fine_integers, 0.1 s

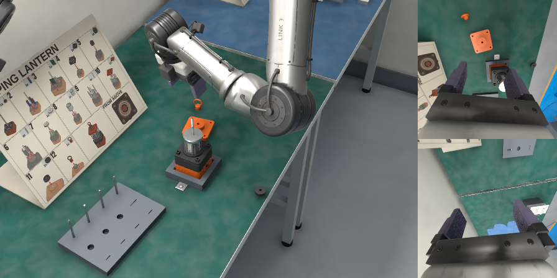R 576 -150 359, 0 0 -100, 0 100 0, 94. L 99 32 194, -21 13 -97, 24 97 7, 74. Base. Camera 1008 584 1046, -63 -34 -70, -47 88 -1
57612,-14973,35891,-3,-31413,12,9400,9922,3183,19371,-3449,-28868,-1497,7403,0,0,0

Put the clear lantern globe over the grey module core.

57608,-14982,35895,-3,-31420,8,9400,5561,247,17484,-1400,-29558,-1400,7403,-12,-4,0
